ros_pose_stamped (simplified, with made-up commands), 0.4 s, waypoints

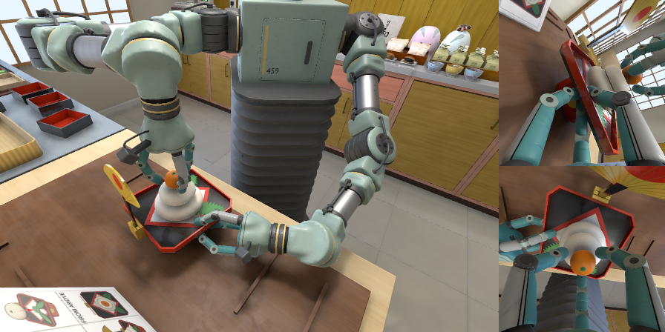R 427 -288 166, 0 0 -100, -86 -51 0, 48, tips 0 -32 146, 28 16 146, -28 16 146. L 484 -235 74, -30 -94 -13, -5 -12 99, 3, tips 0 14 147, 6 -4 146, -6 -4 147. Base. Camera 816 -183 515, -77 10 -63, 8 100 5
right_pose: {position: {x: 0.4271, y: -0.2879, z: 0.1663}, orientation: {x: -0.869, y: 0.494, z: -0.002, w: 0.000}}
right_gripper: {position: 0.0478}
right_thumb: {thumb_x: 0.0000, thumb_y: -0.0318, thumb_z: 0.1462}
right_index: {index_x: 0.0277, index_y: 0.0163, index_z: 0.1464}
right_middle: {middle_x: -0.0277, middle_y: 0.0156, middle_z: 0.1463}
left_pose: {position: {x: 0.4836, y: -0.2354, z: 0.0736}, orientation: {x: 0.741, y: -0.119, z: -0.100, w: 0.654}}
left_gripper: {position: 0.0032}
left_thumb: {thumb_x: 0.0000, thumb_y: 0.0141, thumb_z: 0.1466}
left_index: {index_x: 0.0061, index_y: -0.0043, index_z: 0.1460}
left_middle: {middle_x: -0.0061, middle_y: -0.0040, middle_z: 0.1467}
base: {forward: 0.0000, left: 0.0000, turn_left: 0.000}

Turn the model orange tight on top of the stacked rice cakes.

right_pose: {position: {x: 0.4272, y: -0.2876, z: 0.1663}, orientation: {x: -0.869, y: 0.494, z: -0.002, w: 0.000}}
right_gripper: {position: 0.0483}
right_index: {index_x: 0.0287, index_y: 0.0167, index_z: 0.1470}
right_middle: {middle_x: -0.0279, middle_y: 0.0156, middle_z: 0.1462}
left_pose: {position: {x: 0.4831, y: -0.2365, z: 0.0754}, orientation: {x: 0.741, y: -0.119, z: -0.100, w: 0.654}}
left_gripper: {position: 0.0387}
left_thumb: {thumb_x: 0.0000, thumb_y: -0.0165, thumb_z: 0.1264}
left_index: {index_x: -0.0273, index_y: 0.0159, index_z: 0.1126}
left_middle: {middle_x: 0.0294, middle_y: 0.0171, middle_z: 0.1114}
